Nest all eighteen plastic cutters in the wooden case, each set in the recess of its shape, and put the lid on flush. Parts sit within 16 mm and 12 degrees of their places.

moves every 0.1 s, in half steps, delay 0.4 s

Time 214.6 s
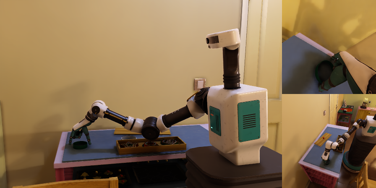C509 R421630602500600500400500492064t516493625i515601625m506544574r490540566l478539559e519604588

hold
Rt500509499
Rt500499500i500500501
Rt500503501i500496501m500500498r500500498l501500498
Rm500500497r500500497
R504486498t500506501i500494500m500500497r500500497l501500497
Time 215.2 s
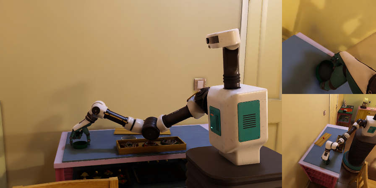C509 R421630602500600500400500492052t515500624i515591625m506544574r490540566l478539559e519604588

R504470498m500500497r500500497
R504452498t500506501m500500497r500500497l500500498
R503444499m500500497r500500497l500500498
R511442497501500498500m500500497r500501498l500501498
R524444498
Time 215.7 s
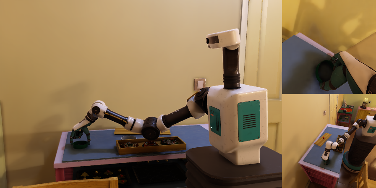C509 R421629602500600500400500492052t515500625i515590626m506544571r490540563l479539557e519604588

R539456497
R545474499
R538488499
R522494499
hold
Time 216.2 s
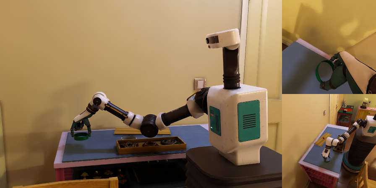C509 R422618602500600500400500492052t515500625i515590626m506544567r490541560l479540554e518601589

hold
hold
hold
B494500501
B483501504
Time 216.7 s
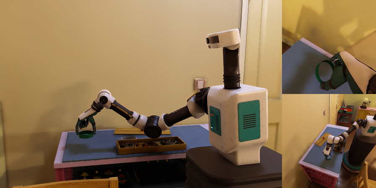C509 R429615602500600500400500492052t515500625i515590626m506544566r490541560l479540554e522604594

B471502507
B459503509
B449504511
B442504513
B437504515
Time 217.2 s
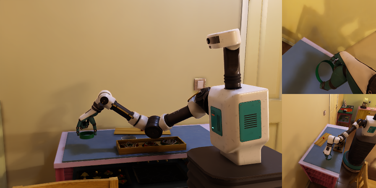C509 R431616601501600500400501491052t515500625i515590626m506544566r490541560l479540554e525604594

B434504515
B433504515
B434504515
B438504515
B444504513
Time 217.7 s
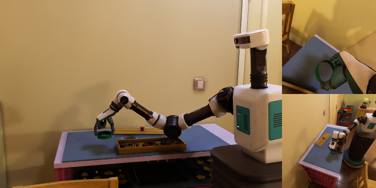C509 R455615599500600500401500487052t515500625i515590626m506544566r490541560l479540554e548604596

B453503511
B462503508
B473502506
B485501503
hold
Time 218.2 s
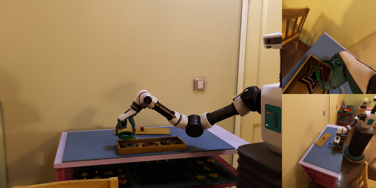C509 R484615597500600500402500482052t515500625i515590626m506544566r490541560l479540554e577604598

hold
hold
hold
hold
hold
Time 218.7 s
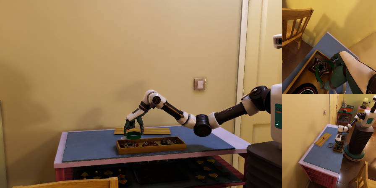C509 R494615597500600500402500480052t515500625i515590626m506544566r490541560l479540554e587604600

hold
hold
hold
hold
hold
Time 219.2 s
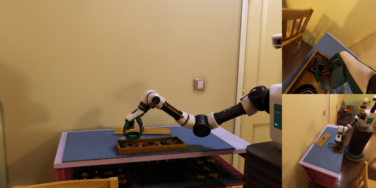C509 R494615597500600500402500480052t515500625i515590626m506544566r490541560l479540554e587604600

R516496516
R535496532
R564496533
R586498516
R598506495t499506500i501495500r499501499
R593516481500498500500
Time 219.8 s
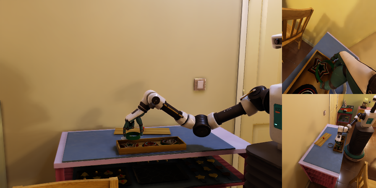C509 R494615597500600500402500480052t515500625i515590626m506544566r490541560l479540554e588604601

R567530477
R537538485
R513530494
hold
hold
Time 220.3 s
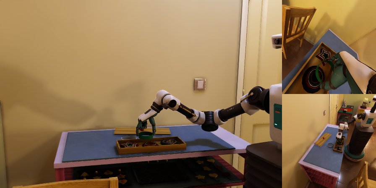C509 R513617601500600501402500480052t514501625i515591625m506544566r490542559l479540554e607603626

hold
hold
Rt501505501i500494501
R501500498
R501504498
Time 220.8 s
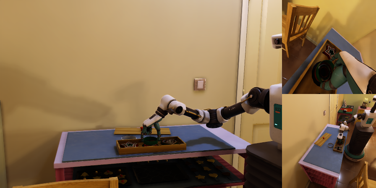C509 R518622599500600500402500480051t514501624i515591625m506544566r490542559l479540554e612602631

R501508498
R503508499
R503510499
R503508499
R502510497
R501508498
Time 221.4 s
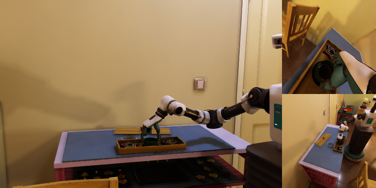C509 R517624599500600500402500480052t515500625i515590626m506544566r490542559l479540554e612603631

R501510498
R503508499
R504508498
hold
hold
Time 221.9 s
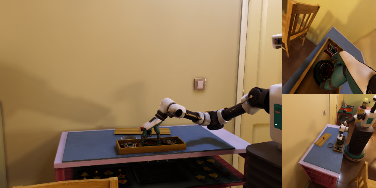C509 R517627599500600500402500480052t515500625i515590626m506544566r490542559l479540554e613604630

hold
R501496498t500503500i500497500
Rt500499500i500499500
R501494498t500498500i500502500
R503488499t500496500i500504500
R503472499t500492499i500510499m500500502r500500502l500500501
R503454499t500494500m500500505l500500502
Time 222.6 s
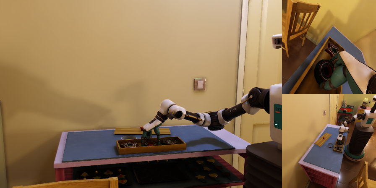C509 R518629599500600500402500480052t515500625i515590626m506544566r490542559l479540554e614605629

R498440503i500506500m500500506
R490440508m500500505r500500502l500500502
R468448527498504499500r500500502
R446462547498506499500r500500502l500500502
R430478563500508500500m500500501r500500502
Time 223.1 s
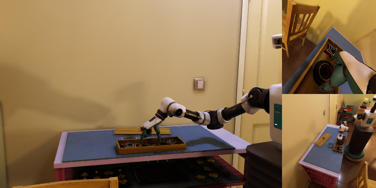C509 R517625599500600500402500480065t515492624i515600625m506544569r490542561l478540555e613603630

R424490569502508501500r500500502
R422496570502508501500l501500501
R424500569501508503500r500499501
R430510563501508503500l501499501
R441524553502506501500r500499501
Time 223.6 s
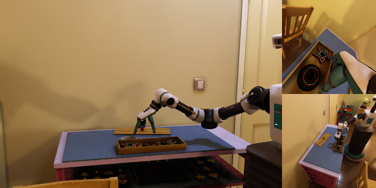C509 R508614608501600499401500483066t515492624i515602625m506543574r490542563l478540558e603601624

R462536533
R484540516
R499528506503502502500
hold
hold
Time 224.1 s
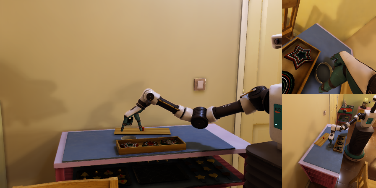C509 R489617624501600498401500489066t515492624i515602625m506543574r490541565l479539559e586594609

hold
hold
hold
hold
R505496499
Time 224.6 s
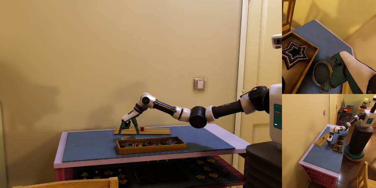C509 R487623626500600500401500490066t515492624i515602625m506543574r490540566l479539559e585593606

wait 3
R504500500t500496499i500504499
R504504500
R504518500500502500500
R504526498
R504528498
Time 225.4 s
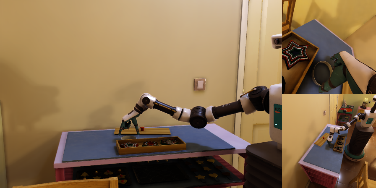C509 R487623626500600500401500490066t515491624i515602625m506543574r490540566l479539559e585594607

R504520498
R505510499
hold
hold
R503494499
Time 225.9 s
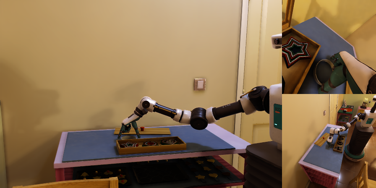C509 R487628626500600500400500491072t515488623i515605624m506543574r490540566l479539559e586595606

hold
hold
Rt500511502i500489502
Rt500511501
Rt500507501
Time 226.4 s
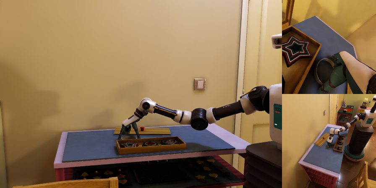C509 R487630626500600500400500491072t515488623i515605624m506543574r490540566l479539559e586596607

Rt500499500i500499500
Rt500504501i500495501m500500498r500500499l500500499
Rt500506501m500500497r500500497l500500497
R504484498t500507501i500495501m500500497
R504466498i500495501m500500497r500500497l501500497
R504446498i500494501m500500497r500500497
R508438495500498500500m500500497l500501498
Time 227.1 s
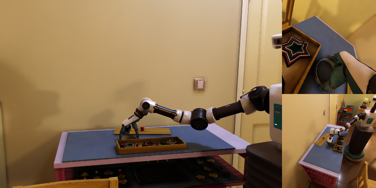C509 R487630626500600500400500491060t515495624i515596625m506543574r490540566l479539559e586596606

R521440484499490502500m500500497r500501498
R541448466499476502500
R563464449500464500500
R578478435500456500500
R584492429500452500500
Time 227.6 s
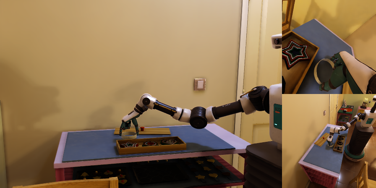C509 R487624626500600500400500491058t515497625i515596626m506544569r490540561l479539555e585594607

R586498425498452499500
R582502428498454499500
R577512432498456499500
R562524446498462499500
R539536465498476499500
